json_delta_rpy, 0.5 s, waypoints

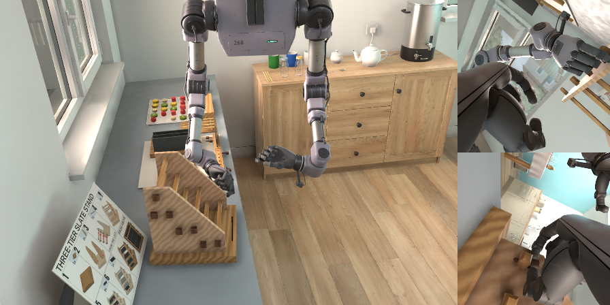R 292 -151 93, 97 -14 -22, 16 98 8, 4, tips 16 32 108, 22 57 109, 5 44 68, -12 42 60, -27 39 54. L 247 7 219, 61 -72 33, 76 64 0, 11, tips 15 -28 108, 22 -65 110, 5 -43 74, -11 -40 66, -27 -38 59. Base. Camera 1667 39 1083, -86 -9 -50, -7 100 -6

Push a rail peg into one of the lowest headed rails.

{"right": {"position": {"x": -0.2, "y": -0.8, "z": -1.1}, "grip": 0.03, "thumb": {"thumb_x": -0.2, "thumb_y": 0.0, "thumb_z": 0.0}, "middle": {"middle_x": 0.0, "middle_y": 0.0, "middle_z": 0.1}, "ring": {"ring_x": 0.0, "ring_y": 0.0, "ring_z": 0.1}, "little": {"little_x": -0.1, "little_y": 0.5, "little_z": -0.5}}, "left": {"position": {"x": -0.2, "y": -0.1, "z": 0.0}, "thumb": {"thumb_x": 0.1, "thumb_y": 0.3, "thumb_z": 0.5}, "index": {"index_x": -0.3, "index_y": -0.1, "index_z": 0.0}, "middle": {"middle_x": 0.0, "middle_y": 0.0, "middle_z": -0.4}, "ring": {"ring_x": -0.1, "ring_y": 0.0, "ring_z": -0.4}, "little": {"little_x": 0.0, "little_y": 0.0, "little_z": -0.6}}, "base": {"forward": -0.2, "left": -0.2, "turn_left": 0.0}}
